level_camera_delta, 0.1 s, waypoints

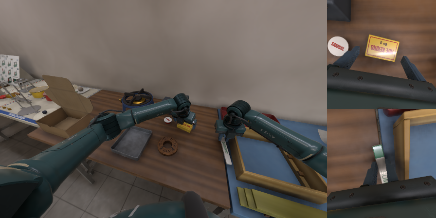R 308 458 360, 11 99 13, 97 -8 -21, 21. L 121 442 457, 22 91 35, 84 1 -55, 104. Base. Head 13 37. Camera 492, 0 60 80, 100 0 0

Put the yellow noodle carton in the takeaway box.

R493471501500501500498 L507517508501498499500 B500500500 E502499
